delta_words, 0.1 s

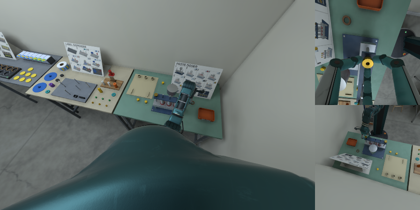R 217 698 438, 0 100 0, -58 0 -82, 29, tips 0 -23 151, 20 12 152, -19 11 152. Base. Camera 902, 0 87 49, 100 0 0

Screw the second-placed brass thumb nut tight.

R right 0 cw 1 close 1t500499502i499500501m501499501 B500500500
